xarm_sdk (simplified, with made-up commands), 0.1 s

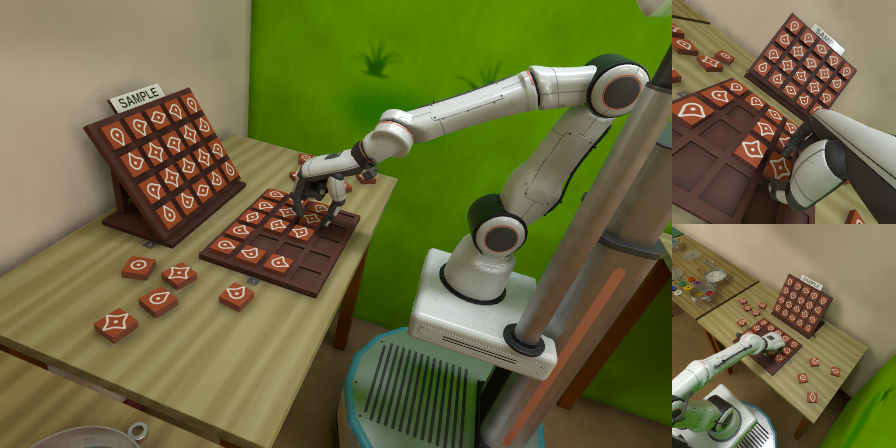R 484 75 39, 7 0 -100, 100 1 7, 26, tips 21 35 176, 22 99 178, 9 64 90, -15 60 80, -31 59 73. Base. Camera 229 924 602, 19 -82 -55, -94 -31 14
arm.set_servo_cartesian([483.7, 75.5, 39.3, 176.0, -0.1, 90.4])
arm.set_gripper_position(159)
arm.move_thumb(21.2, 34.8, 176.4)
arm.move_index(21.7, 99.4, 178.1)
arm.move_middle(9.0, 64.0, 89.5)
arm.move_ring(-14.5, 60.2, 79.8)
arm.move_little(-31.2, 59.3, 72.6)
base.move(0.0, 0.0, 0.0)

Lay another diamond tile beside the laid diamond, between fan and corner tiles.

arm.set_servo_cartesian([483.4, 75.1, 39.1, 176.0, -0.1, 90.3])
arm.set_gripper_position(66)
arm.move_thumb(22.2, 43.9, 174.4)
arm.move_index(22.7, 89.4, 176.1)
arm.move_middle(9.0, 63.4, 89.8)
arm.move_ring(-14.8, 60.6, 79.4)
arm.move_little(-30.5, 59.0, 73.1)
